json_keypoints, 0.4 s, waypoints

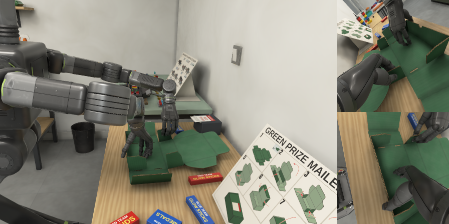R 400 -43 819, -34 -17 -92, 70 61 -37, 96, tips 14 -9 123, 21 106 124, 4 110 123, -12 107 122, -28 104 102. L 560 110 834, -9 -4 -99, 8 100 -5, 0, tips 15 -42 124, 23 -54 125, 5 -53 124, -13 -52 121, -27 -51 110. Base. Camera 342 -895 1325, 21 91 -35, 98 -21 4
{"right": {"points": [441.4, -22.3, 930.2, 359.9, -78.6, 841.0, 440.7, -7.4, 797.8], "thumb": [14.3, -9.0, 122.8], "index": [21.2, 105.8, 124.0], "middle": [3.9, 110.0, 122.9], "ring": [-12.2, 106.7, 121.7], "little": [-27.8, 104.1, 102.4]}, "left": {"points": [571.0, 115.6, 953.8, 560.7, 120.2, 833.9, 559.1, 100.3, 834.9], "thumb": [14.8, -41.6, 124.3], "index": [22.7, -54.4, 125.3], "middle": [4.6, -53.4, 124.5], "ring": [-12.9, -52.3, 120.9], "little": [-27.2, -51.3, 109.6]}, "base": [0.0, 0.0, 0.000]}

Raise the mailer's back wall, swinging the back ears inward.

{"right": {"points": [444.3, -24.4, 915.7, 358.9, -82.8, 831.6, 438.2, -13.4, 783.0], "thumb": [14.4, -7.6, 123.0], "index": [21.1, 105.9, 124.0], "middle": [0.0, 127.7, 119.5], "ring": [-12.4, 106.4, 121.7], "little": [-27.8, 104.0, 103.0]}, "left": {"points": [525.1, 117.0, 957.2, 540.6, 118.9, 837.8, 538.9, 99.0, 839.0], "thumb": [18.9, -69.7, 110.3], "index": [20.2, -39.6, 118.6], "middle": [4.4, -47.2, 121.3], "ring": [-12.0, -50.0, 120.1], "little": [-27.1, -51.3, 109.6]}, "base": [-0.1, 0.0, 0.000]}
